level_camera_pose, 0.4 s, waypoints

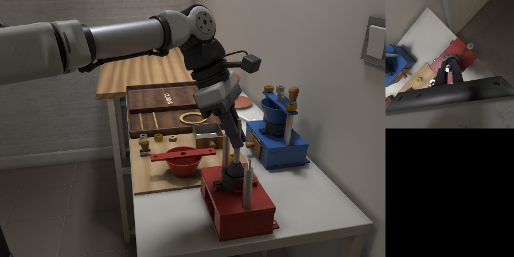R 85 303 574, 39 91 -15, -36 0 -93, 11. Camera 1328, 0 44 90, 100 1 0
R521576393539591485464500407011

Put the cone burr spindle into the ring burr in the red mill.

R521580394539591485464500407000
